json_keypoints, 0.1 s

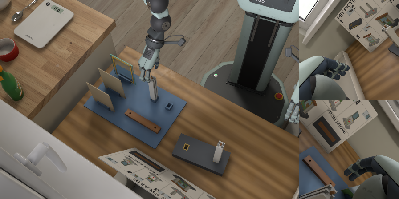R 447 -310 217, 0 0 -100, 99 -15 0, 50, tips 12 8 105, 20 70 105, 6 71 105, -8 34 55. L 436 171 302, 0 0 -100, -100 0 0, 81, tips 13 10 103, 18 -89 104, 3 -89 105, -11 -90 102. Base. Camera 1041 47 1311, -40 -26 -88, -42 91 -8
{"right": {"points": [446.9, -309.1, 337.0, 412.1, -304.3, 217.0, 481.7, -314.7, 217.0], "thumb": [12.3, 7.7, 104.7], "index": [20.2, 70.5, 105.4], "middle": [5.6, 70.8, 105.1], "ring": [-8.2, 33.8, 55.3]}, "left": {"points": [436.1, 170.9, 422.4, 385.6, 171.0, 302.5, 486.2, 171.0, 302.3], "thumb": [12.6, 10.3, 103.3], "index": [17.7, -89.0, 104.3], "middle": [3.4, -89.5, 105.3], "ring": [-10.6, -90.1, 102.1]}, "base": [0.0, 0.0, 0.000]}

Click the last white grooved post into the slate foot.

{"right": {"points": [446.8, -310.8, 326.2, 413.9, -306.1, 206.2, 479.7, -316.0, 206.2], "thumb": [12.3, 10.7, 104.7], "index": [20.2, 67.5, 105.4], "middle": [5.6, 67.8, 105.1], "ring": [-8.2, 33.6, 55.5]}, "left": {"points": [435.8, 171.0, 422.5, 385.3, 170.9, 302.6, 485.9, 170.9, 302.4]}, "base": [0.0, 0.2, 0.000]}
